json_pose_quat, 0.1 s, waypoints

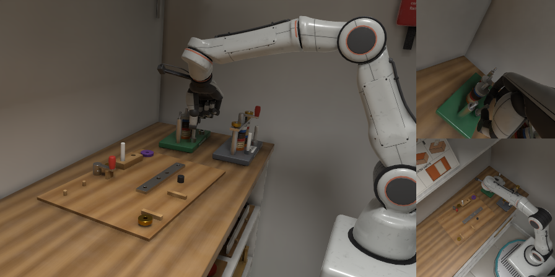R 679 -98 930, 0 -1 -100, 27 -96 1, 1, tips 24 49 154, 26 80 157, 9 64 89, -14 60 80, -31 60 72. Base. Camera 168 930 1276, 39 -87 -31, -90 -43 9
{"arm": {"position": [0.679, -0.098, 0.930], "rotation": [0.005, 0.990, 0.137, 0.001], "gripper": 0.001, "thumb": [0.024, 0.049, 0.154], "index": [0.026, 0.080, 0.157], "middle": [0.009, 0.064, 0.089], "ring": [-0.014, 0.060, 0.080], "little": [-0.031, 0.060, 0.072]}, "base": [0.000, 0.000, 0.000]}

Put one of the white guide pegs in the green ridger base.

{"arm": {"gripper": 0.005, "thumb": [0.024, 0.045, 0.154], "index": [0.025, 0.085, 0.156], "middle": [0.009, 0.064, 0.090], "ring": [-0.014, 0.060, 0.081], "little": [-0.030, 0.059, 0.073]}}
